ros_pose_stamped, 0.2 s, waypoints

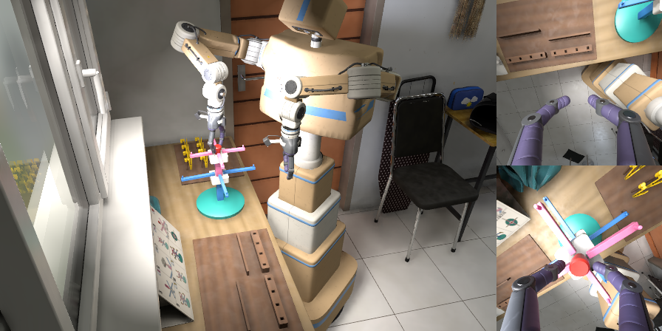R 315 -240 296, 1 0 -100, -96 -27 -1, 42, tips 0 -30 146, 0 29 146. L 356 119 350, 0 -1 -100, -72 -70 0, 27, tips 0 22 146, 0 -22 147. Base. Camera 1355 735 1177, -65 -51 -57, -62 79 -1
right_pose: {position: {x: 0.3152, y: -0.2401, z: 0.2961}, orientation: {x: -0.796, y: 0.606, z: -0.004, w: 0.002}}
right_gripper: {position: 0.0423}
right_thumb: {thumb_x: 0.0000, thumb_y: -0.0297, thumb_z: 0.1463}
right_index: {index_x: 0.0000, index_y: 0.0292, index_z: 0.1464}
left_pose: {position: {x: 0.3560, y: 0.1193, z: 0.3495}, orientation: {x: 0.921, y: -0.390, z: 0.003, w: 0.002}}
left_gripper: {position: 0.0272}
left_thumb: {thumb_x: 0.0000, thumb_y: 0.0218, thumb_z: 0.1460}
left_index: {index_x: 0.0000, index_y: -0.0220, index_z: 0.1470}
base: {forward: 0.0000, left: 0.0000, turn_left: 0.000}

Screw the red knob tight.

right_gripper: {position: 0.0322}
right_thumb: {thumb_x: 0.0000, thumb_y: -0.0237, thumb_z: 0.1463}
right_index: {index_x: 0.0000, index_y: 0.0242, index_z: 0.1464}
left_pose: {position: {x: 0.3561, y: 0.1192, z: 0.3495}, orientation: {x: 0.921, y: -0.390, z: 0.003, w: 0.002}}
left_gripper: {position: 0.0276}
left_thumb: {thumb_x: 0.0000, thumb_y: 0.0223, thumb_z: 0.1457}
left_index: {index_x: 0.0000, index_y: -0.0219, index_z: 0.1470}
